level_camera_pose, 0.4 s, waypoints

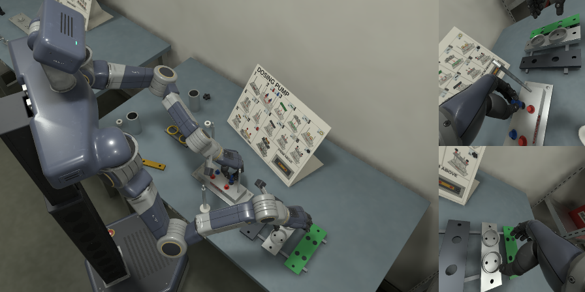R 228 1140 540, 0 100 0, 95 0 30, 71, tips 15 4 125, 21 90 126, 4 90 125, -12 91 121, -28 92 108. L 41 1175 754, 0 100 0, -100 0 -6, 4, tips 15 -37 125, 24 -55 125, 6 -56 126, -10 -41 59, -21 -41 53. Base. Camera 2123, 0 79 61, 100 0 0
R557785385500600500595500530071t500500500i500500500m500500500r500500500l500500500 L510794438500600500400500494004t500500500i500500500m500500500r500500500l500500500 B500500500

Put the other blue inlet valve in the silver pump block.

L510796438502600500400502494000t500493498i499502499m500505498
